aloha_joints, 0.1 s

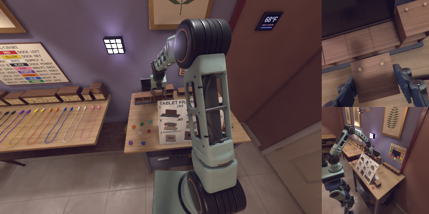R joints -14 35 5 94 -12 32 18, 627 177 165, 34 5 -94, 16 -99 0, 65. Torso joints 421. Base. Camera -1 137 706, 67 2 -74, 3 -100 0
[-0.248, 0.613, 0.089, 1.639, -0.201, 0.558, 0.307, 0.47, 0.421, 0.000, 0.000, 0.000]

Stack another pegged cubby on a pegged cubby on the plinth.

[-0.367, 0.681, 0.062, 1.515, -0.216, 0.617, 0.405, 0.41, 0.421, 0.000, 0.000, 0.000]
